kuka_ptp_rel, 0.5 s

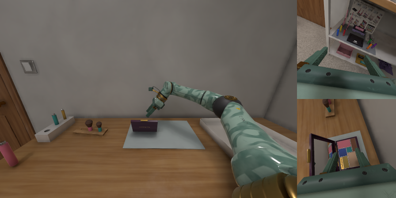R joints 133 72 -110 70 -79 81 -73, 639 -485 911, 45 41 -79, 68 -74 1, 52. L joints -43 49 29 124 123 -30 117, 393 357 683, 71 -52 -48, -56 -83 7, 110. Torso joints 133. Base. Head -46 19. Camera 234 -67 1204, 66 -68 -32, -72 -69 0

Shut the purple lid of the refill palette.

R: PTP_REL {A1 7.93, A2 5.51, A3 2.16, A4 23.35, A5 -11.00, A6 3.41, A7 20.57}
R: GRIP(49.1)
L: PTP_REL {A1 -0.03, A2 0.05, A3 0.04, A4 0.05, A5 -0.03, A6 0.05, A7 0.06}
